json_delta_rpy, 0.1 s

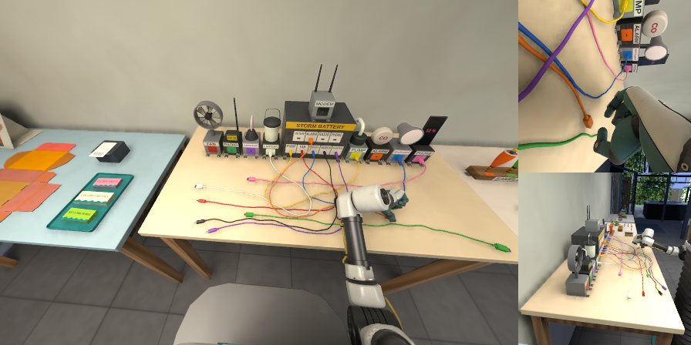R 436 -444 35, -27 -68 -68, 93 -38 0, 9, tips 18 30 107, 18 64 107, 6 43 75, -10 40 67, -22 39 60. Base. Camera 94 3 582, 67 6 -74, 8 -100 -1

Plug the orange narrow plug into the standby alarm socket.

{"arm": {"position": {"x": -0.3, "y": -0.4, "z": -7.1}}}
